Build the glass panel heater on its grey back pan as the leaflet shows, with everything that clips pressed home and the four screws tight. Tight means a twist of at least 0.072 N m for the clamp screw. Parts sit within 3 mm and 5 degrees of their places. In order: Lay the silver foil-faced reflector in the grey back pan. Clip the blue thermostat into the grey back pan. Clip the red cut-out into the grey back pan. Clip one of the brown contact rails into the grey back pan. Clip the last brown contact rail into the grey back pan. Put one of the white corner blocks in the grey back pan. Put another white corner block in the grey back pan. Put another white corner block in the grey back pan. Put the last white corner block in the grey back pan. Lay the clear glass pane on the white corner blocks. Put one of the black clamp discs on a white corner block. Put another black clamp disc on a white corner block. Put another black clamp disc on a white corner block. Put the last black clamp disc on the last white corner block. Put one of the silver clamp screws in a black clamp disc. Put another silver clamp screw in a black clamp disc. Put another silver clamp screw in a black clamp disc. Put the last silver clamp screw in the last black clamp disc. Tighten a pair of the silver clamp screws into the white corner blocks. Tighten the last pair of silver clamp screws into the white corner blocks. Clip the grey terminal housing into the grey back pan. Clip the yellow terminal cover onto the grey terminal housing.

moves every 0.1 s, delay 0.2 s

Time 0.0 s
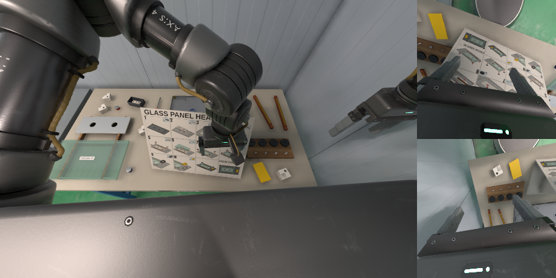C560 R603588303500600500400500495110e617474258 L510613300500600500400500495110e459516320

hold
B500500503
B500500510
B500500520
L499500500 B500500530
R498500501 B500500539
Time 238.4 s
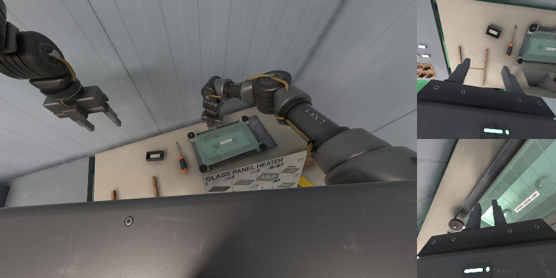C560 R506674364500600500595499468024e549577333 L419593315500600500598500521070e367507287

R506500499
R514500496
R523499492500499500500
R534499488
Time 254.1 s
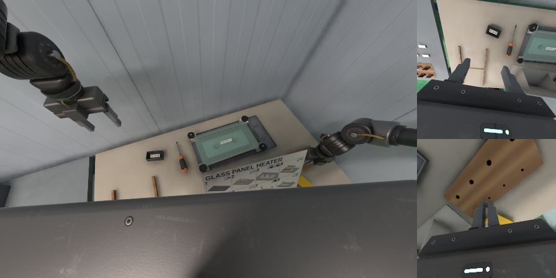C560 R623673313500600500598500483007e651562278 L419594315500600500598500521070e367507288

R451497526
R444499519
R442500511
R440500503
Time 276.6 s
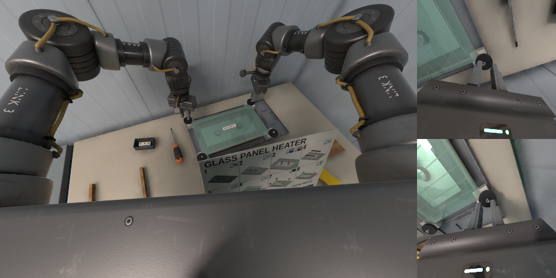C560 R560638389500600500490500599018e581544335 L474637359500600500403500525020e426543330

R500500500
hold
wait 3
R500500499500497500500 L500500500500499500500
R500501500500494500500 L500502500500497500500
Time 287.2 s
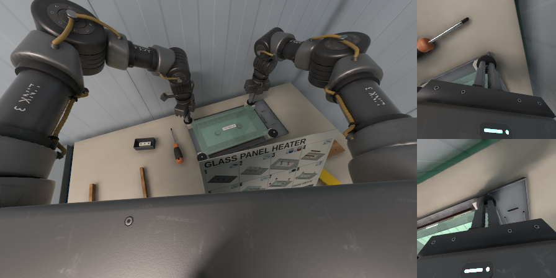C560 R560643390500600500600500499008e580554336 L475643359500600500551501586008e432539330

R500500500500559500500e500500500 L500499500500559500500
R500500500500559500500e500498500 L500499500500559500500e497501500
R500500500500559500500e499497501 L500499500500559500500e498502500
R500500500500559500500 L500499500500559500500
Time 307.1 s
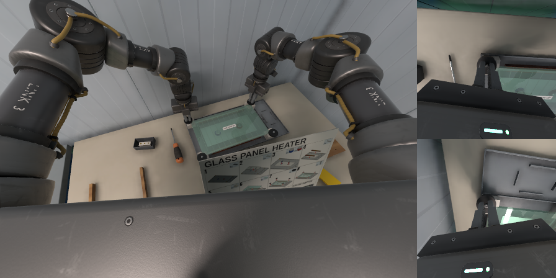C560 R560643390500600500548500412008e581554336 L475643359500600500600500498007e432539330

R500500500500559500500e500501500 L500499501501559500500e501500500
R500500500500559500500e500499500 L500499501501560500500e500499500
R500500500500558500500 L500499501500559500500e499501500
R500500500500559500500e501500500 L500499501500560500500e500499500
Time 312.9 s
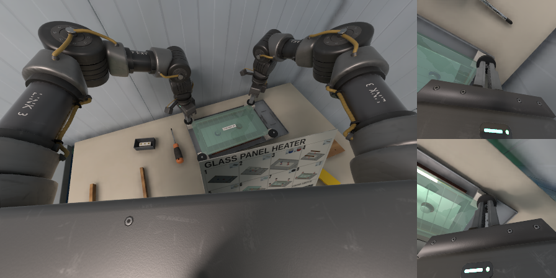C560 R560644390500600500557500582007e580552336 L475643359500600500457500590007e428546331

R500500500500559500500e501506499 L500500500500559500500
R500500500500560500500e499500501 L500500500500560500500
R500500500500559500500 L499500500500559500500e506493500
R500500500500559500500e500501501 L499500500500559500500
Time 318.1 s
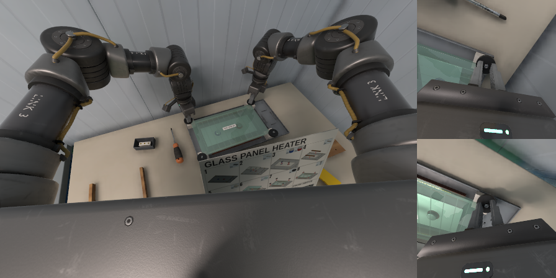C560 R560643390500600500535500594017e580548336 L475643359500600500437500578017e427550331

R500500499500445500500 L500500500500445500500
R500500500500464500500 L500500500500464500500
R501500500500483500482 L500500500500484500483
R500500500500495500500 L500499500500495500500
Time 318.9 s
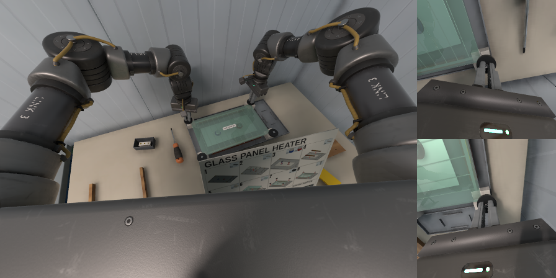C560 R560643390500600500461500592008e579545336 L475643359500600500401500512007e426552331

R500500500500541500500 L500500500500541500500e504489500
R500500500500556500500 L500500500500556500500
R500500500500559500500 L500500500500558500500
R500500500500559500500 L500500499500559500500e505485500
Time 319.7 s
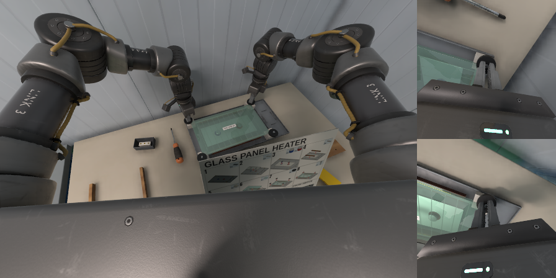C560 R560643390500600500572500569008e580553336 L475643359500600499476501597007e430543331

R500500500500559500500e501501500 L500500500501559500500e508490500
R500500500500559500500 L500500500500559500500
R500500500500560500500e500500501 L500500500500560500500e501501500
R500500500500559500500e500499501 L500500500500559500500
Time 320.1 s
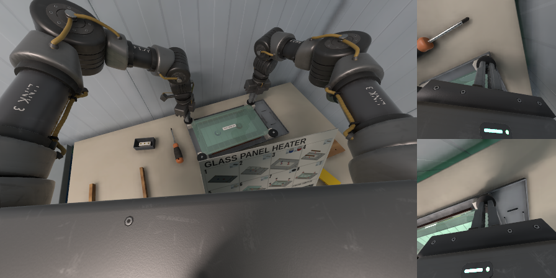C560 R560643390500600500600500500008e581554336 L475643359500600500551500586007e432539330

R500500500500559500500 L500500500500558500500e500500500
R500500500500559500500e500500500 L500500500500559500500e500501500
R500500500500560500500 L500500500500560500500e498501500
R500500500500559500500e500498500 L500500500500560500500e499501500
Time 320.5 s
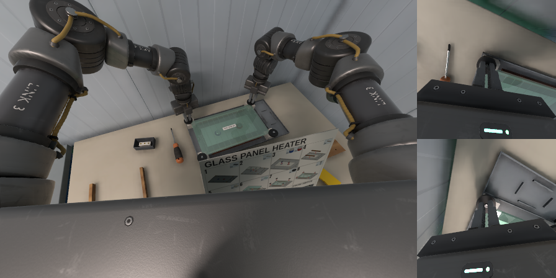C560 R560643390500600500572500430008e581555336 L475643359499600500596501527007e433539330

R499500500500559500500e499499501 L500500500500559500500
R499500500500559500500e500497500 L500500500500559500500e499501501
R499500500500560500500 L500500500500559500500e498502500
R500500500500559500500e500501501 L500500500500559500500
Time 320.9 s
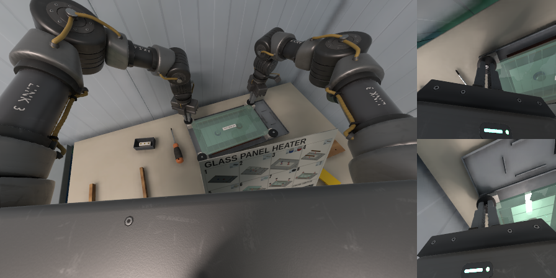C560 R560643390500600500502500400008e581554336 L475643359500600500587500451007e433538330

R500500500500559500500e500499500 L500500500500559500500e499500500
R500500500500559500500e499498500 L500500500500559500500
R500500500500560500500 L500500500500559500500e496502500
R500500500500559500500e501501500 L500500500500559500500e498502501
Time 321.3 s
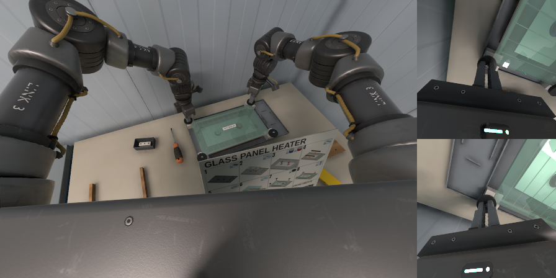C560 R560643390500600500432500427008e581554336 L475643359500600500529500404007e432538330

R500500499500556500500e501498499 L499500500500556500500
R500500499500538501500 L499500500500538500500
L500500500500518500500
L500500500e498501500
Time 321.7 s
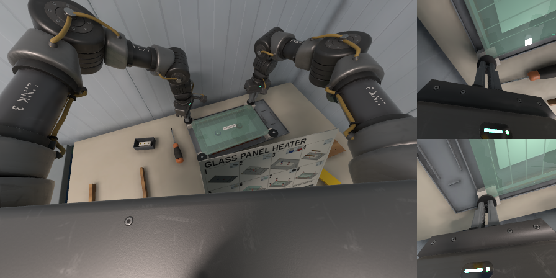C560 R560643390500600500401500487008e581554336 L475643359500600500462500408007e433538330

Le497502500
hold
hold
R500500500500499500510 L500500500500499500510
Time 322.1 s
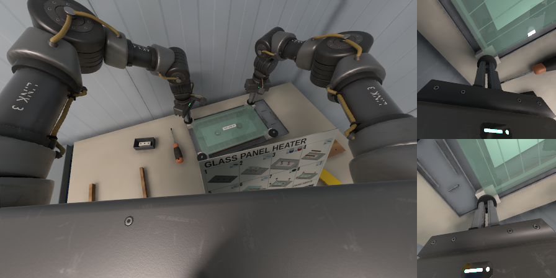C560 R560643390500600500401500490007e581554336 L475643359500600500458500409007e432538330

R500500500500495500500 L500500500500494500500
R500500500500475500500 L500500500500475500500
R500500500500454500500 L500500500501454500500
R499500500500440500500 L500500500500440500500
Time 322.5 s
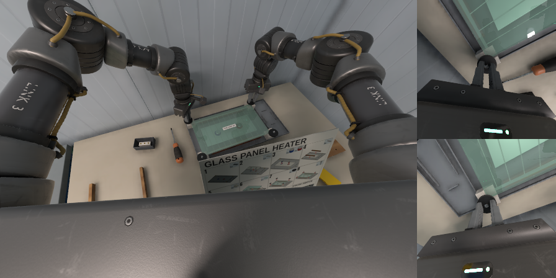C560 R560643390500600500402500480017e581554336 L475643359500600500468500405017e432539330

R500500500500437500500e496486500 L499500500500436500500
R500500500500436500500 L499500501500436500500
R501500500500436500500 L500501500500436500500
R500500500500437500500e498498500 L500501500500437500500
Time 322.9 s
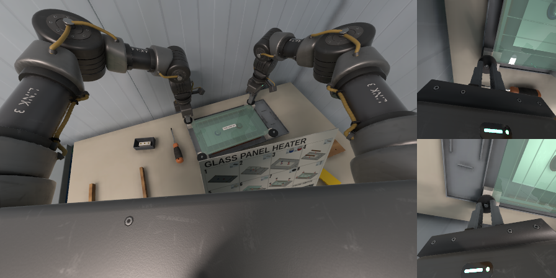C560 R560643390500600500447500415017e580550336 L475643359500600500547500412017e429545331

R500500500500437500500 L500500500500437500500e496512500
R500500500501436500500e502500500 L500500500500437500500e500505500
R499500499500436500500e501500500 L500500500500437501500e502499500
R500500500500437500500e501502500 L501500499500436500500e503500501
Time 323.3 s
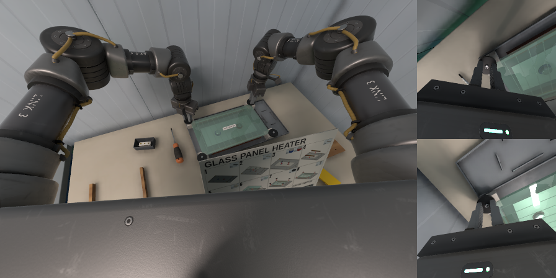C560 R560644390500600500527500404017e579549336 L475644359500600500597500475017e427551331

R500501500500437500500e500502500 L501500499500436500500e501502500
R500500501500436500500e501501501 L500499500500436500500e500502501
R500500500500436500500e501500500 L499500500500436500500e501499500
R500500499500437500500e501501500 L500501500500437500500e501500501
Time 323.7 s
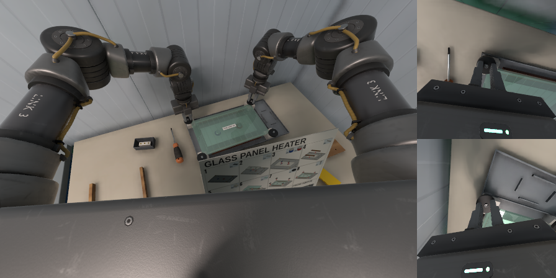C560 R560643390500600500590500456017e579548336 L475643359500600500583500556017e427550331

R500500499500436500500 L500500500500436500500e500499501
R500500500500436500500e500498501 L500500500500436500500e501502501
R500500500500436500500e500500500 L500500500500436500500e499502501
R500500500500437500500e502503500 L500500500500437500500e501500500
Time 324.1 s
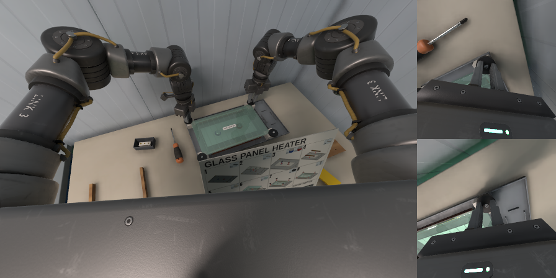C560 R560643390500600500593500537017e579548336 L475643359500600500515500599017e427550331

R500500500500436500500e501501500 L500500500500436500500e500500501
R500500500500436500500e501501500 L500499499500437500500e501498501
R501500500500437500500 L500500499500437500500
R500500500500438500500 L500500500500438500500e498505501
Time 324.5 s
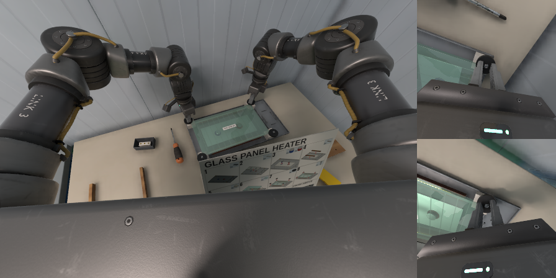C560 R560643390500600500535500594017e579548336 L475643359500600500437500578017e427550331

R500500500500444500500 L500501500500444500500e499503501
R500500500500463500500 L500499500500463500500
R501500500500483500483 L500500500500483500483
L500500500500495500500
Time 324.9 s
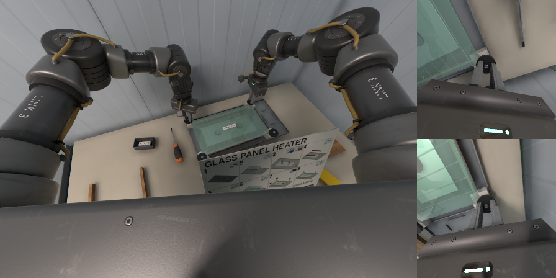C560 R560643390500600500466500594017e579544336 L475643359500600500402500518017e427550331

R500500500500498500500 L500500500500498500500
R500500500500498500500 L500499500500498500500
R500500500500500500500 L500500500500501500500
R500500500500519500500 L500500500500519500500e502492501
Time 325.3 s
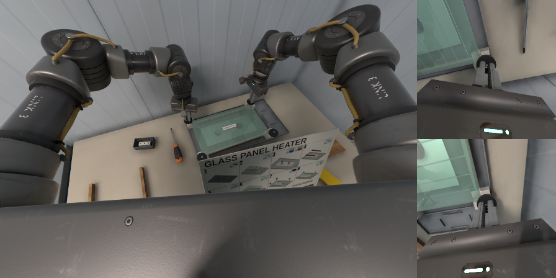C560 R560643390500600500461500592008e578544336 L475643359500600500401500513007e427551331

R500500500500541500500 L500500500500541500500
R500500500500556500500 L500500500500556500500
R500500500500559500500 L500500500500559500500
R500500500500559500500 L500500500500559500500e506485500
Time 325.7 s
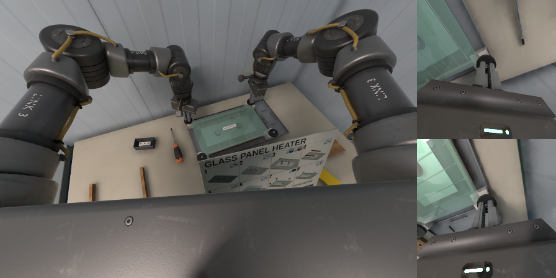C560 R560643390500600500503500600008e579547336 L475643359500600500415500552007e428548331

R500500500500559500500 L500500500500559500500
R500500500500559500500 L500500500500559500500
R500500500500559500500 L499500500500559500500e510485499
R500500500500560500500 L499500500500560500500
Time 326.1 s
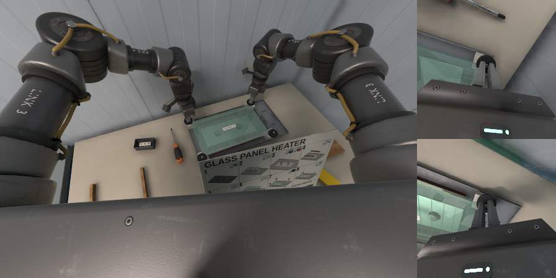C560 R560644390500600500571500570008e580552336 L475644359500600499475501597007e430543331

R500500500500559500500e501505501 L499500500500559500500e505492499
R500500500500559500500 L500500500501559500500e503499500
R500500500500558499500e499500501 L500500500500559500500
R500500500500559499500e500499500 L500500500500559500500e500501501
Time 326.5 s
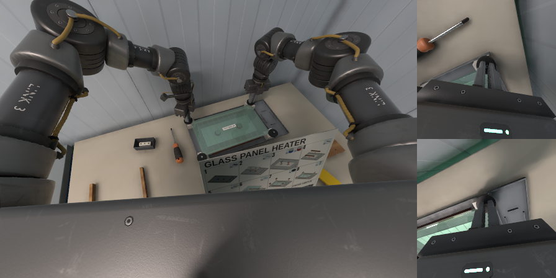C560 R560643390500600500600500500008e581555336 L475643359500600500550500587007e432539330

R500500500500560500500e500497500 L500500500500560500500
R500500500500559500500 L500500500500559500500e497501500
R500500500500560500500e500501500 L500500500500560500500e499501500
R500500500500560500500e500500501 L500500500500559500500
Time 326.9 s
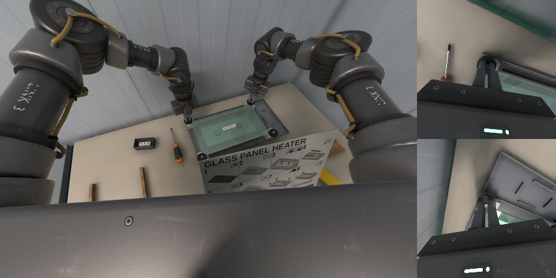C560 R560643390500600500572500431008e581554336 L475643359500600500596500527007e433538330

R500500500500560500500 L500500500500559500500e499500500
R500500500500559500500e500499500 L500500500500559500500e499499500
R500500500500559500500 L500500500500560500500e496501500
R499500500500559500500e500499500 L500500500500560500500e499500500
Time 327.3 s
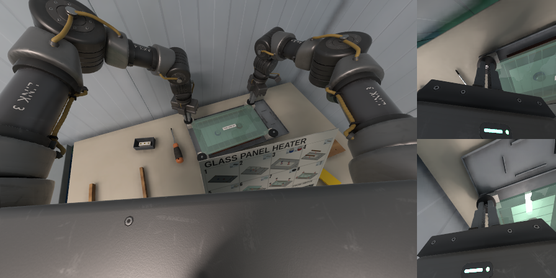C560 R560643390500600500502500400008e581555336 L475643359500600500588500452007e432538330

R500500500500560500500e500499500 L500500500500559500500e500499500
R500500500500559500500e500498500 L500500500500559500500e499500500
R500500500500559500500 L500500500500559500500e500500500
R500500500500559500500e500501500 L500500500500559500500e499501500
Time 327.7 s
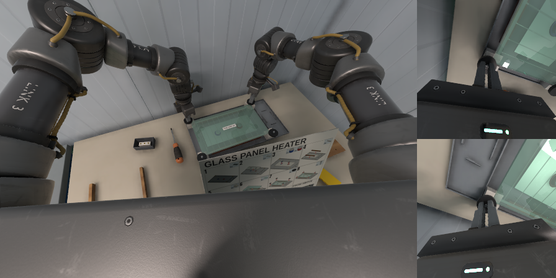C560 R560643390500600500432500427008e581554336 L475643359500600500529500404008e432538330

R500500500500556500500 L500500500500556500500e500500500
R500500500500538500500e499498501 L500500500500538500500
R500500500500518500500 L500500500500518500500
hold
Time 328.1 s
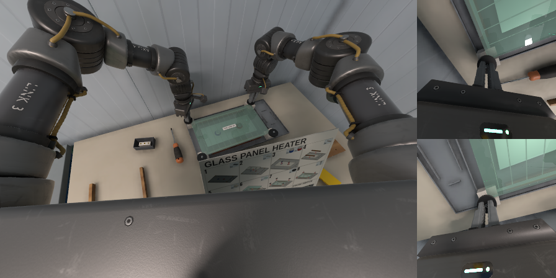C560 R560643390500600500401500487008e581555336 L475643359500600500462500408007e432538330

hold
hold
R500500500500500500512 L500500500500500500512
hold
hold
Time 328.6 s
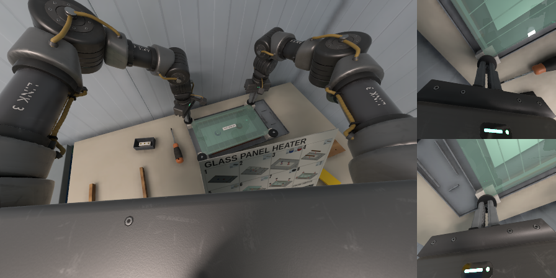C560 R560643390500600500400500490007e581554336 L475643359500600500459500409007e433538330

hold
R500498500 L499499500
R500496500 L499496500
R500492500 L500493500
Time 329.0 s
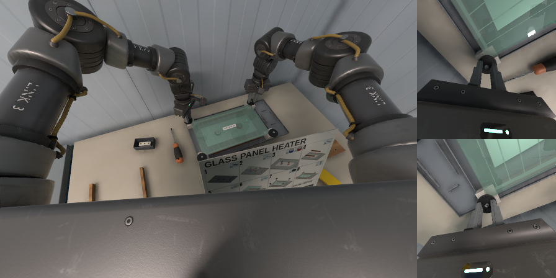C560 R560643390500600500400500490019e581554336 L475643359500600500459500409019e433538330

R500489499500499500500 L501489499
R500488498500496500500e504488500 L501489498500497500500
R500490497500492500500e505486500 L501490497500493500500
R501493495500486500500e507488498 L502493495500487500500
